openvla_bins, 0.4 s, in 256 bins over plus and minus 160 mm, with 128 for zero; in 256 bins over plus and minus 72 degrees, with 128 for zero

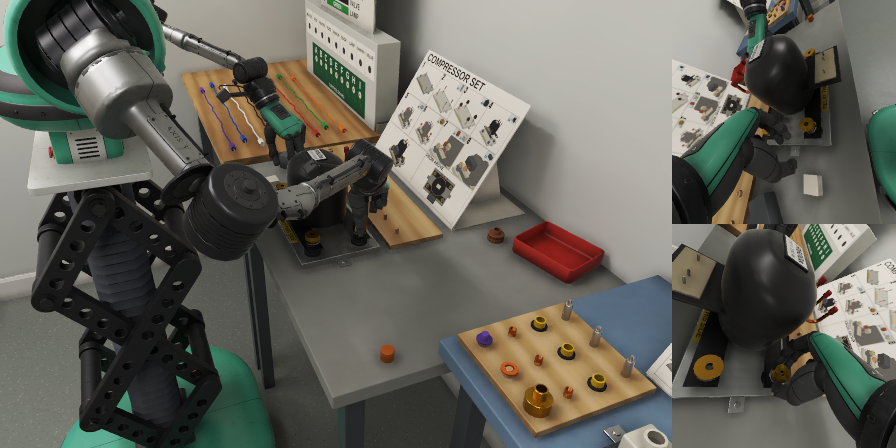R 49 0 1148, 1 84 54, 5 -54 84, 29, tips 14 25 125, 24 69 126, 6 69 126, -10 40 66, -21 39 59. L -121 -141 1313, 0 84 55, -77 -34 53, 31, tips 15 -24 124, 23 -70 126, 6 -70 125, -10 -40 66, -21 -39 59. Base. Camera 1485, -1 -84 -55

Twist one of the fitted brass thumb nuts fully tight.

128 128 128 128 126 126 55 128 126 128 128 123 128 128 127 127 128 128 128 128 128 128 128 128 128 128 128 128 83 128 128 128 128 128 128 128 128 128 128 128 128 128 128 128 128 128 128
